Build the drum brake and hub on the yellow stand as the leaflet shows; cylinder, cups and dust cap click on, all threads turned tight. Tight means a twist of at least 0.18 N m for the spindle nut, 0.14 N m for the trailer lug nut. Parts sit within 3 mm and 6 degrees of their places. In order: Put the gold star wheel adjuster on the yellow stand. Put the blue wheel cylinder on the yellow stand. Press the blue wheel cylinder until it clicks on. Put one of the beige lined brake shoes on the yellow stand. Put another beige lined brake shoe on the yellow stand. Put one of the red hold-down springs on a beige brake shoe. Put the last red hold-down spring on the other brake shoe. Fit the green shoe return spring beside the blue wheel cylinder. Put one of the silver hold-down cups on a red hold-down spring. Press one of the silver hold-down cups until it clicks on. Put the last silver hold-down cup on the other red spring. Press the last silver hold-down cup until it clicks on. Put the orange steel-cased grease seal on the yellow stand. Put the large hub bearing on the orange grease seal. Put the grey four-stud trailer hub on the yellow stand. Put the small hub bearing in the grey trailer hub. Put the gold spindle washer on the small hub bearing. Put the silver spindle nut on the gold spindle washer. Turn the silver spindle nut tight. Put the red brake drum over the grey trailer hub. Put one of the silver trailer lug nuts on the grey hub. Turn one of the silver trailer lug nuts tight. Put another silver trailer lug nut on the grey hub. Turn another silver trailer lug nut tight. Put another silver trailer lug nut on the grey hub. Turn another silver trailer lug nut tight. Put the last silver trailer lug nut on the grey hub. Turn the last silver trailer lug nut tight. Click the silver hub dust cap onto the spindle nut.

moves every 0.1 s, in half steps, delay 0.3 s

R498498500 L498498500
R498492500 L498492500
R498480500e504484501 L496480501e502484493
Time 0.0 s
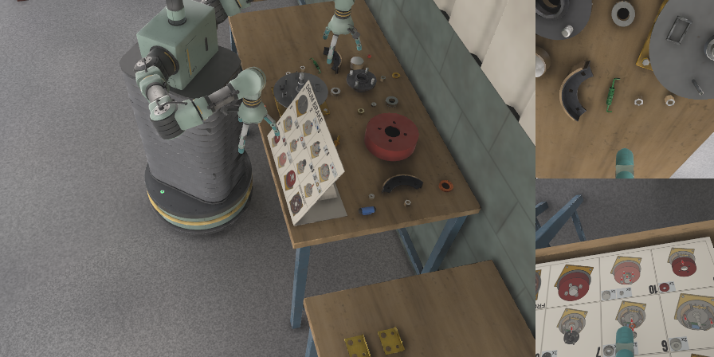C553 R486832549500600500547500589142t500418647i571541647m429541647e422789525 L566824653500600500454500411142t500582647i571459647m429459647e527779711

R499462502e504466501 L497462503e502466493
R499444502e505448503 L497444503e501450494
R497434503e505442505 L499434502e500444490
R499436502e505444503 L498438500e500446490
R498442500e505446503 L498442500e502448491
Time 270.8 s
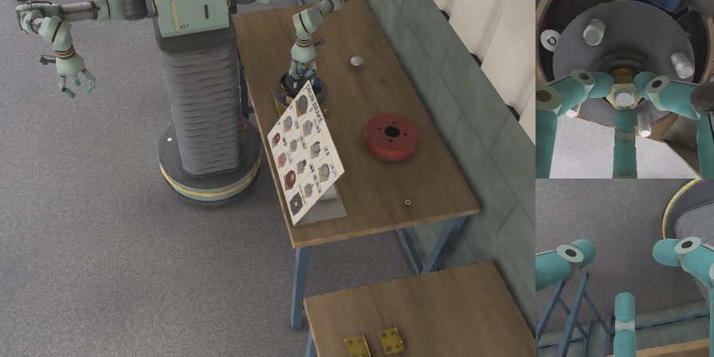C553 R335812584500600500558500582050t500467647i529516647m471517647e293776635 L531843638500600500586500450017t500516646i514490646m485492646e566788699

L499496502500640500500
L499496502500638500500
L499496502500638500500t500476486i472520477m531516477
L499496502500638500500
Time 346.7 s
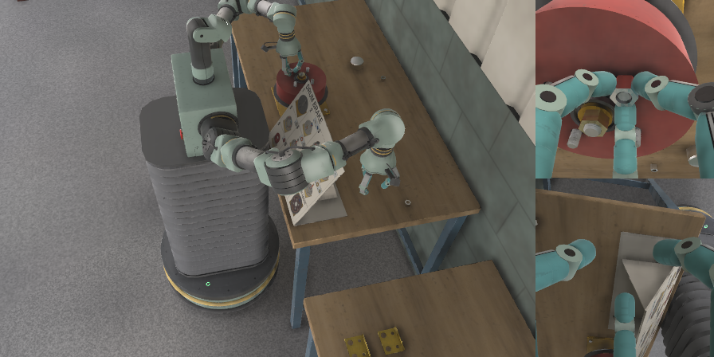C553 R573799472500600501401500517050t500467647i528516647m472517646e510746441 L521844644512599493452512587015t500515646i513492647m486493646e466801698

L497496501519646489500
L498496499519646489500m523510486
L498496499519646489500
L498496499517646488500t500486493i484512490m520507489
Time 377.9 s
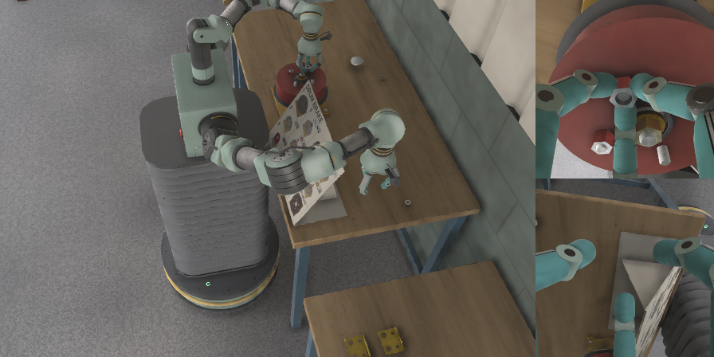C553 R573799472500600501401500517050t500467647i528516647m472517646e509746441 L538844648500600500576500435013t500513646i513492646m487493646e482785691

L497498501500642500500
L497498501501642498500
L497498501501642498500
L497498501501640498500
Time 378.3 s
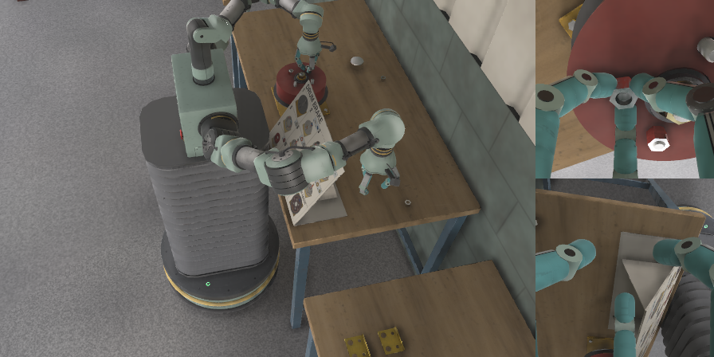C553 R573799472500600501401500517050t500467647i528516647m472517646e509746441 L538844648500600500503500400013t500514646i513492646m487493646e482782691

L497498501502640501500
L497498501502634501500t500484492i480512487
L497498501502596501500
L497498501500550500500
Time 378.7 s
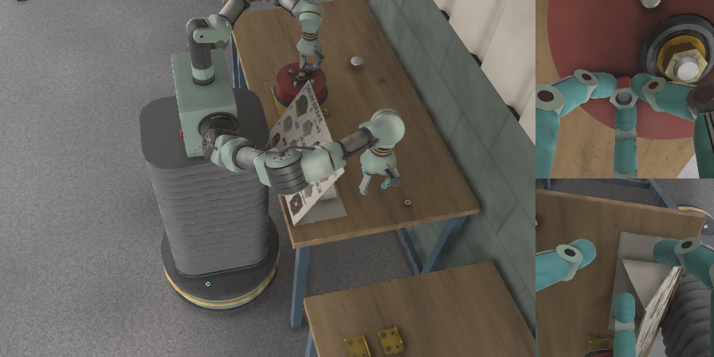C553 R573799472500600501401500517050t500467647i528516647m472517646e509746441 L538844648501600500428501431013t500514646i513492646m487493646e481779691

hold
hold
hold
hold
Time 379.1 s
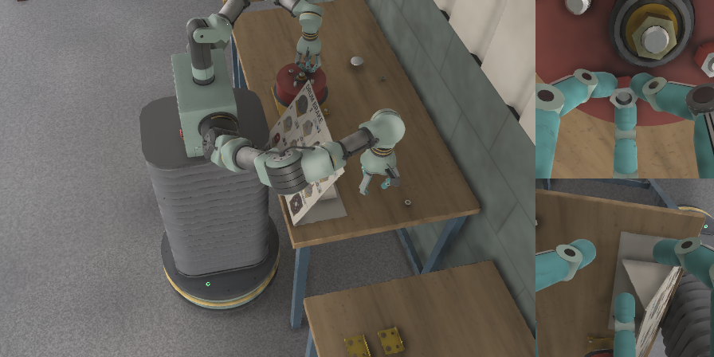C553 R573799472500600501401500517050t500467647i528516647m472517646e510746441 L538844648500600500406501467013t500514646i513492646m487493646e481778690

hold
hold
L497500501
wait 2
L499500502500498500500t500492496i489506494m511506494
L499496502500492500500t500501500i499500500m501500500
L499484502500478500500t500501500i501499500m499499500
L499472502500458500500t500502500i502499500m498499500e502486496
L500472500498424499500t500502499i502499499m498499499e502488496
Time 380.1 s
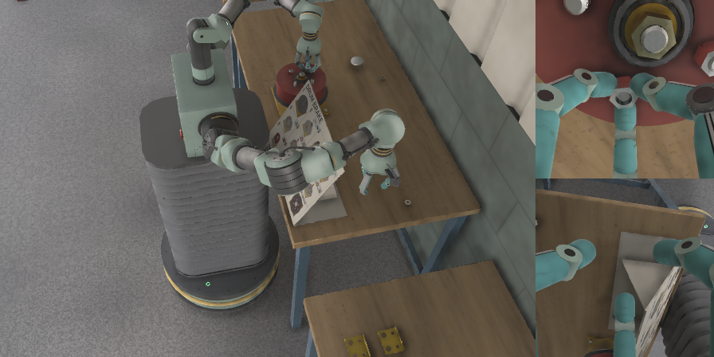C553 R573799472500600501401500517050t500467647i528516647m472517646e509746441 L538844648500600500406500466014t500514646i514492646m487493646e481778690

L498482499497390501500m498499500e503502499
L498494499496368503500t500502500i500499500
L497498501496360503500t500502501i501499501m499499501
L497498501498358504500t500502501m499499501
